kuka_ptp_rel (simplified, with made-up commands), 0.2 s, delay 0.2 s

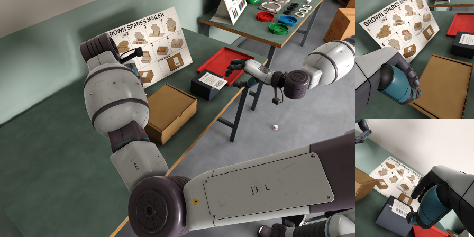R joints 28 62 -67 130 -52 -68 101, 525 -216 912, 72 -2 -69, 69 -1 72, 36, tips 21 30 153, 30 86 154, 6 86 154. L joints 60 32 -40 84 70 -80 -6, 744 131 970, -28 -10 -95, -71 69 14, 1, tips 22 -44 153, 29 -67 154, 6 -64 154. Torso joints 543. Base. Camera 228 577 1540, 41 -54 -74, -80 -60 0

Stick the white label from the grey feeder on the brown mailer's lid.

R: PTP_REL {A1 0.52, A2 -2.11, A3 0.44, A4 -4.24, A5 -0.49, A6 2.15, A7 1.26}
R: GRIP(36.3)
L: PTP_REL {A1 -0.10, A2 0.10, A3 0.02, A4 0.23, A5 -0.02, A6 -0.01, A7 0.11}
L: GRIP(0.0)
L: SET_thumb({thumb_x 0.1, thumb_y -4.9, thumb_z 0.7})
